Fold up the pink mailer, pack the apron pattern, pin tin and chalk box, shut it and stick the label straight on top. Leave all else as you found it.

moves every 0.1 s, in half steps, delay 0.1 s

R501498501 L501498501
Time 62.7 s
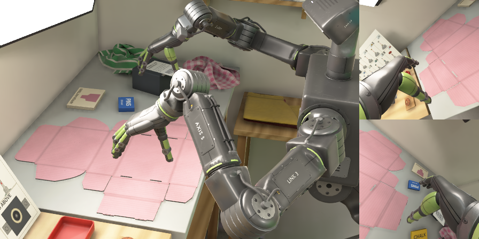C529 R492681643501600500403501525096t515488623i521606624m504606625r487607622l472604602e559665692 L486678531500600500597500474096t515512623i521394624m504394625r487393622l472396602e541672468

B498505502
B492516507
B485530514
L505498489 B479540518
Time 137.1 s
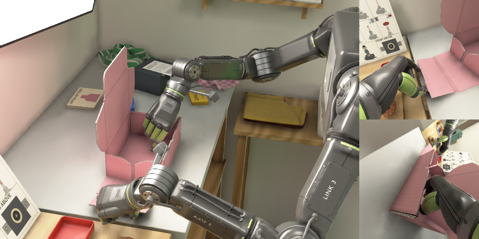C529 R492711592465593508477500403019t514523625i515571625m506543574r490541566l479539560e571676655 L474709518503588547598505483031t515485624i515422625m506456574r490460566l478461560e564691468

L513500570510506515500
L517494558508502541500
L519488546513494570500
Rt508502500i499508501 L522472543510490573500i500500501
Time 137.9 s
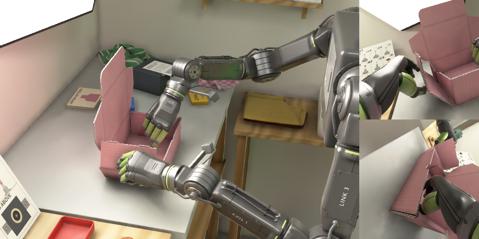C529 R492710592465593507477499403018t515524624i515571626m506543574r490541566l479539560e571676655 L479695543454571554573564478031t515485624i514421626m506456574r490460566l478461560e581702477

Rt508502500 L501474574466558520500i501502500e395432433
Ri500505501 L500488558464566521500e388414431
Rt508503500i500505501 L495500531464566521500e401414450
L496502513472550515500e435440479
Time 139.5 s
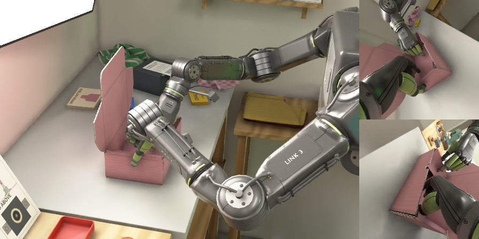C529 R492711592465593508477500403019t516523624i515571625m506543574r490541566l479539560e571676655 L481698557465594501480494402024t515480624i515426625m506457574r490460566l478461560e534667476

Ri500500501 L499514501448500511500m500500498r500499498l501500498
L497508497469500506500
L497502494t501495500i501506500m500500498r500499498l500500498
Rt507505499i500499500 L497500492503498500500
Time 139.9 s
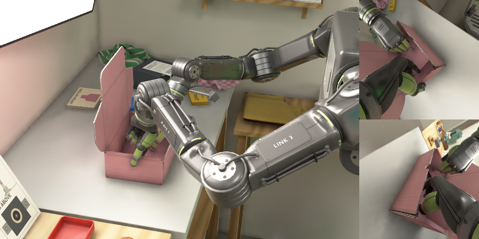C529 R492710592465593508477499403018t515524625i515571626m506543574r490541566l479539560e571676655 L481699556460589478481468407018t515475623i515427625m506457572r490459565l479461558e530662482

L497500489514500497500
Ri500498500 L497500489527500495500t500496499i500508499r500500499
Rt507506499 L496498487537500494500
L496498487541500492500i501508499
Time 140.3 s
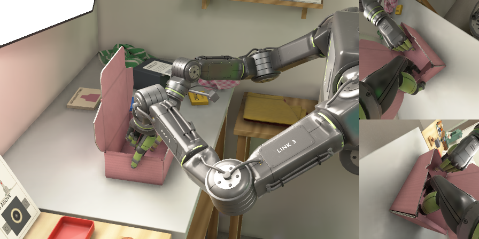C529 R492710592465593508477499403019t515523624i515571626m506543574r490541566l479539560e571676655 L481699555463593493480485403012t515470623i515429625m506457571r490459563l479461557e533665476

Ri501498500 L494498489541500492500t500498500
Ri501497500 L496500490538500492500i501507499
Rt507507500 L496500493530498495500t500498500
L496500496516498498500i500507499
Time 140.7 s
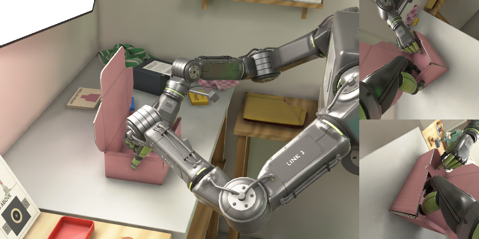C529 R492710592465593508477499403019t515523624i515571626m506543574r490541566l479539560e571676655 L481699554468594516480510403010t515468623i515430625m506457571r490459563l479461557e538670471

Lt500498500i500508499
Rt507508499i501496499
R499500501500500500500 L497500500500500500500t500497500
Li501508498
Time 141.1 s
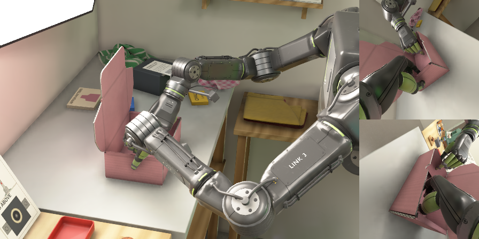C529 R492710592465593509477501403015t517526625i515569625m506543574r490541566l479539560e571676655 L481699554469593519480513403008t515468623i515432625m506457571r490459563l479461557e540671470

Ri500498500 Lt500495499i501508498
Rt499500500i499501500 L503498500t501494498i501508498m500500499
Rt498498500i499502500 Lt501492498i501509498r500500499l500499499
R504508501t498497500 Lt501492498i501510498
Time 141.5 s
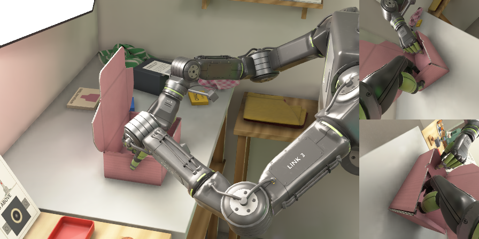C529 R491710592465593508477500403011t519529624i515568625m506543574r490541566l479539560e571676655 L480699554469593519480513403007t515467623i515434625m506457570r490459563l479461557e540671470

R506522503499500499500t498496500 L504498499t501491497i501510497m500499498r500499497l500499498
R509534505499500496500t497496501 L506496497t502489497i502511497m500500497r500500497l500499498
R507534507t498495501 Lt502488497i502511497m500500497r500500497l500499498
Rt499494502 L500498500t502487496i502512497m500499497r500499498l500500498
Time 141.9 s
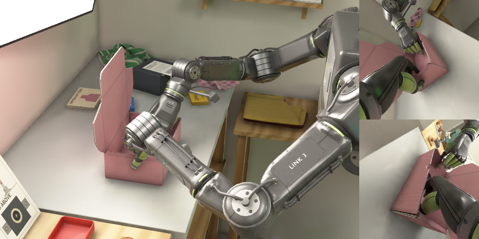C529 R492711591465593507477499403013t515529623i514569625m507543574r490541566l479539560e572677655 L481699554468593519480514403004t515466623i516436625m506457567r490459560l478459554e540671470

Rt500493502i501500501 Lt502486495i502514496
Rt500492502 Lt502485495i502515496
Rt500492502 Lt502484494i502516495m500500501l501500500
R503534508t500491503 L500504503496500499500t503482494i503518494
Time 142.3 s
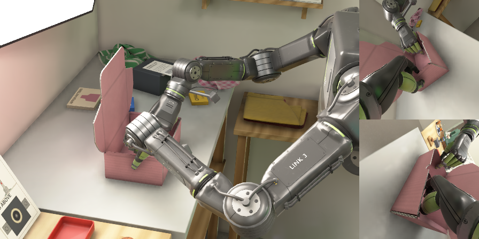C529 R492711591465593507477498403013t515528623i515569625m507543574r490541566l479539560e572677655 L481699554468593520480514403004t515465623i515437625m506456565r490458558l478459553e540671470

Rt500490503 L500512503492500500500t503481493i503519493
L501518504487500502500t503480492i503520493m500500499r499500499l500499499
Rt501488502 L501522504484500502500t503479492i503521492m500500498
L501528504486500500500t505478491i504521492
